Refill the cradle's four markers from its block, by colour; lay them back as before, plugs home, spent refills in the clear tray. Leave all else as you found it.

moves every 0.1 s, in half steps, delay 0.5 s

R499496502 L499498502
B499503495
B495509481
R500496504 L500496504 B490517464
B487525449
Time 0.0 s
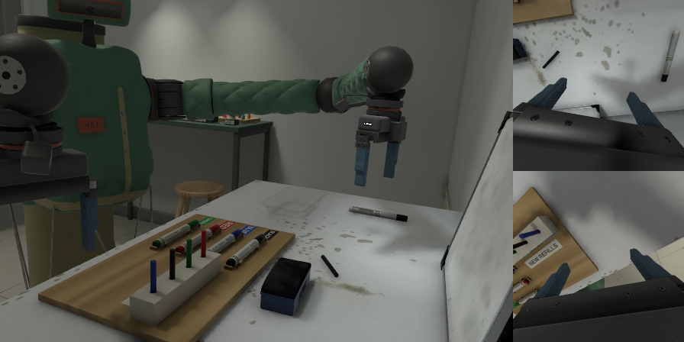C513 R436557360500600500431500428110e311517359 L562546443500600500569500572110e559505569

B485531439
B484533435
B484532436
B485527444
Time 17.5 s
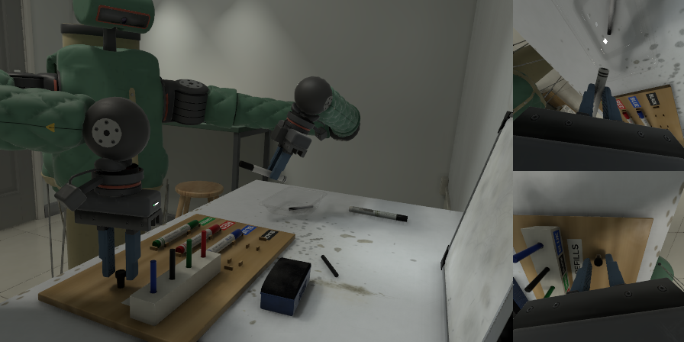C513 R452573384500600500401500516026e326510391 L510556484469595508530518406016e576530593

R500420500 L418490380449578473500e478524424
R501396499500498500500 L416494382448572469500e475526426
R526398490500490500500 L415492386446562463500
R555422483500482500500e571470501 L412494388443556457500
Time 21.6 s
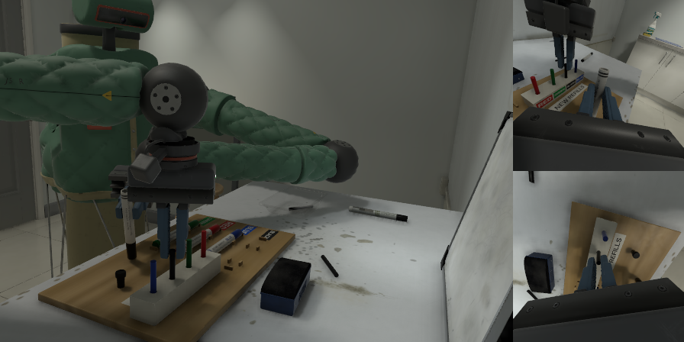C513 R473561378500600500400500494010e347504392 L450555400503524403400500497016e556548517

R499456501500500500496
R499428501
R500410503
R498396504499500501508e515456508
R494384505500500500500e514448509
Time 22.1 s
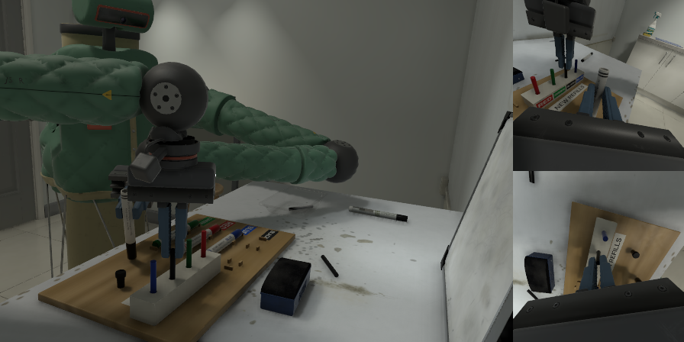C513 R473561378500600500400500494007e347504392 L450555400503524403400500497016e556548517

R476394516507502502500
R453412531514504501500
R426442549523506501500
R409472560528506502500e430518493
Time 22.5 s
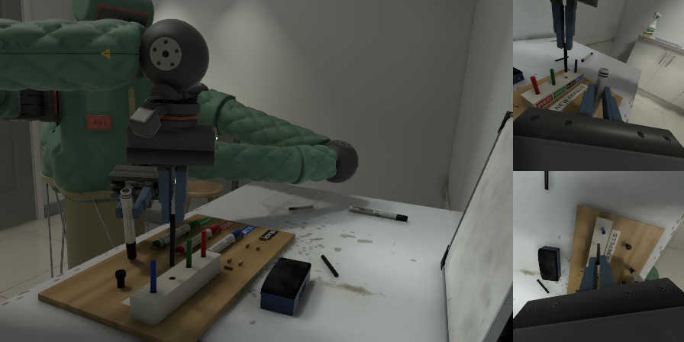C513 R473546378500600500400500494007e347499393 L450555400503524403400500497016e556548517

R413494556527506503500e431524494
R432502547521506503500
R463514530513502502500 L501498501
R486518518507500502500
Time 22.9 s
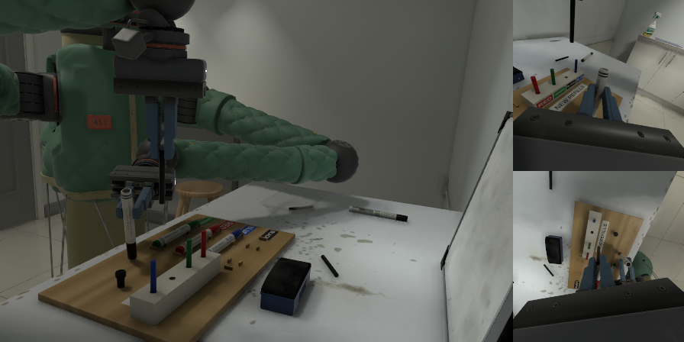C513 R467525383500600506400500496007e344489394 L450555400503524403400499497016e556548517

R498512510
hold
hold
hold
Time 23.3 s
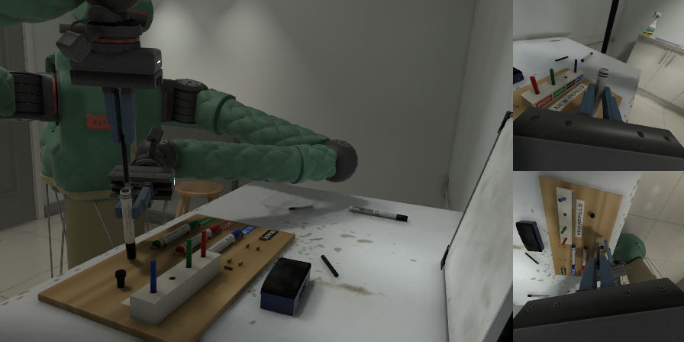C513 R451524393499597523400499500007e329491393 L450555400503524403400500497016e556548517

hold
hold
hold
hold
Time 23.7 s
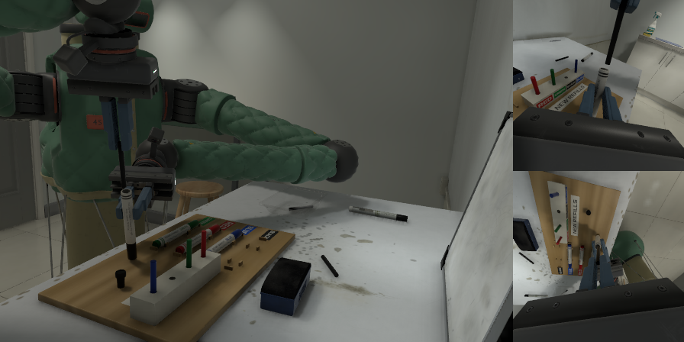C513 R450527395498597525400498500007e327494393 L450555400503524403400500497016e556548517

R501506504499502499500
R502516509500502497500
R501528510
R499536511
R499544514
R499550517e502528496
R498548515e504528496
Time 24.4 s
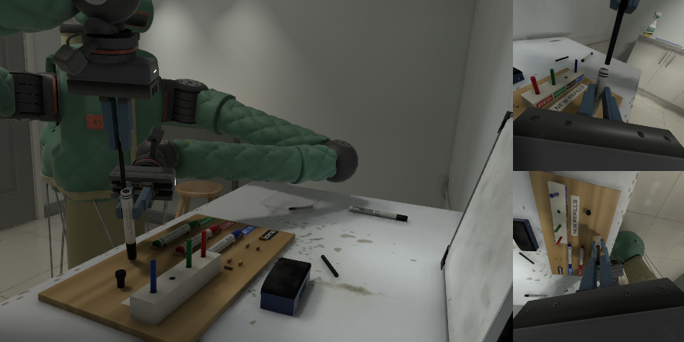C513 R450527395499597524400499500007e327494393 L450555400503524403400500497016e556548517

R498538513e503522497
R499522508
hold
hold
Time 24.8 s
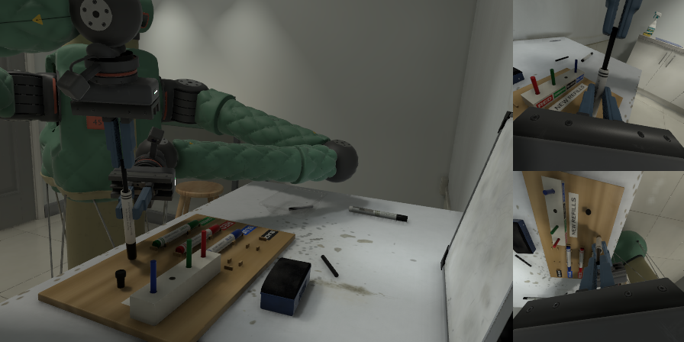C513 R450535397500597525400499501007e326498392 L450555400503524403400500497016e556548517

hold
R499496501500500500519
hold
hold
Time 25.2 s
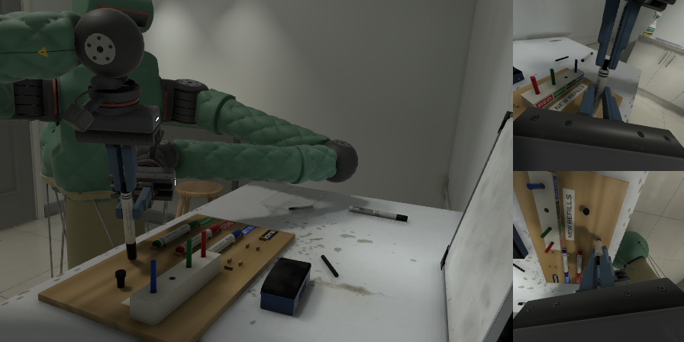C513 R450543399500597525400499501007e325502392 L450555400503524403400500497016e556548517

hold
hold
hold
R501494501
R500478497
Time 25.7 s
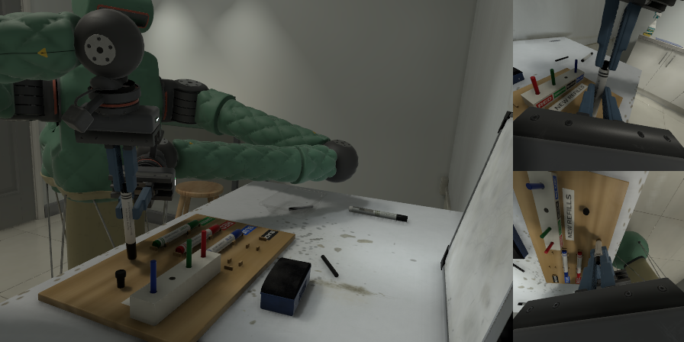C513 R450544399500597525400499501009e325502392 L450555400503524403400500497016e556548517

R499462490497500500500
R502458475489506499500
R507464459480512502500
R509490447473518503500
R509522447469520501500
R507562459474516501500e509512498
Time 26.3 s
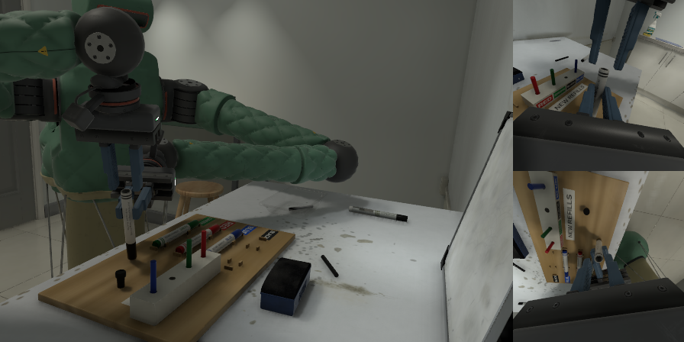C513 R450542399500597525400499501026e325501392 L450555400503524403400500497016e556548517

R504594478484510500500e509532495
R501608492e512552492
R499604499e509560492
R499582501e509544495
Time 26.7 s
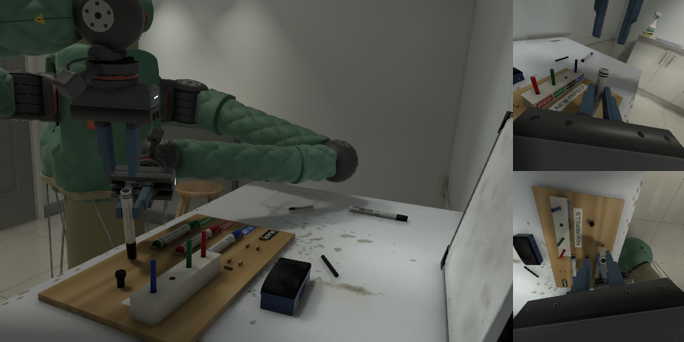C513 R451536390500599513400499509026e326496393 L450554400503524403400500497016e556548517

R500552503e513532497
R500522503
hold
hold
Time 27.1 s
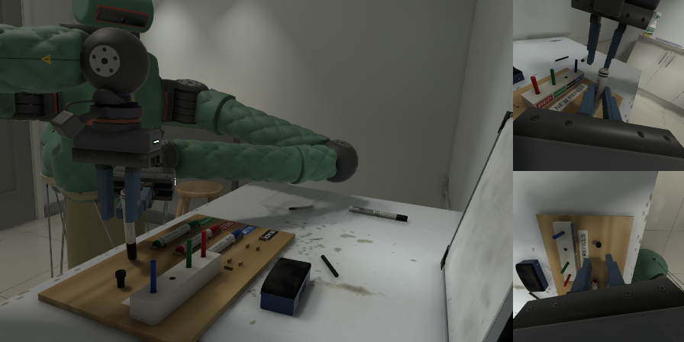C513 R453554384500600500401500517026e326500392 L450555400503524403400500497016e556548517

hold
hold
R498508504499500501496
R498520504
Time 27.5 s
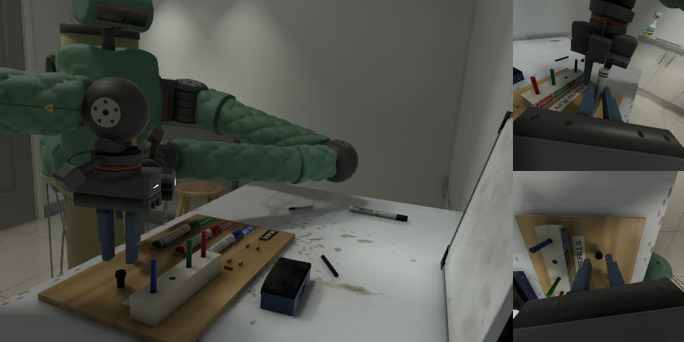C513 R453567384500600500401500517026e326506392 L450555400503524403400500497016e556548517

R498526504
R500522503
R501510501500500500500
hold
hold
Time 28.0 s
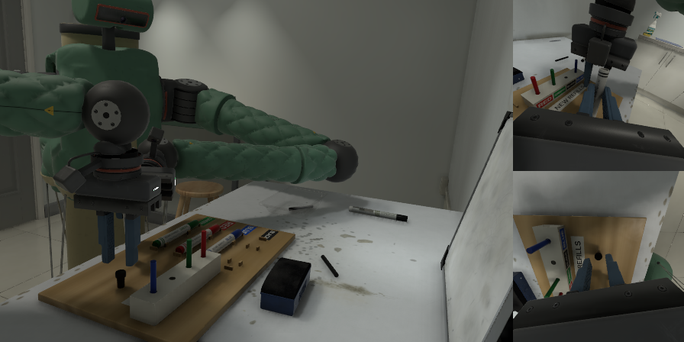C513 R452569385500600500401500517026e326507392 L450555400503524403400500497016e556548517

hold
R499498501
hold
hold
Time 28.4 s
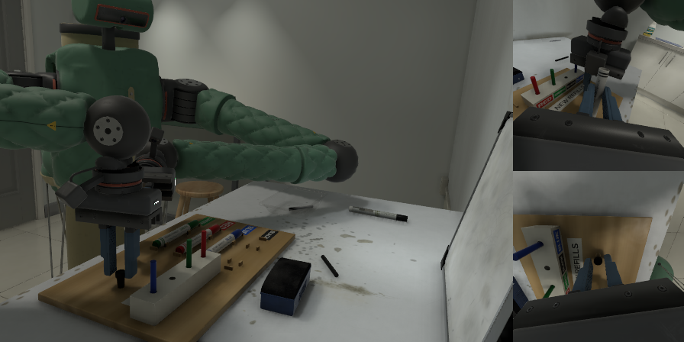C513 R452573385500600500401500517022e326509391 L450555400503524403400500497016e556548517

hold
R500496503500500500496
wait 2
R499496501500500500496
hold
R499498501500500500496
hold
R501498501500500500496
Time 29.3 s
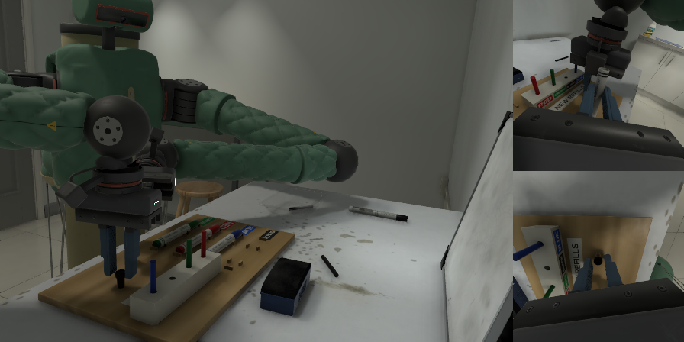C513 R452573385500600500401500517022e326509391 L450555400503524403400500497016e556548517

R501484501
R500462503500500500505
R499432501e504474502
R499402501e508458503
R500380503e510450505
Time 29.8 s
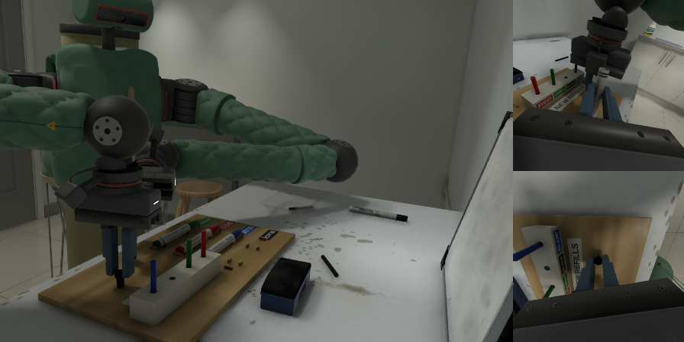C513 R452573385500600500401500517015e326509391 L450555400503524403400500497016e556548517

R500370506501498501500e511448506
R498376513507494499500e512460505
R494400527516490500500e511476504
R492436542524484500500
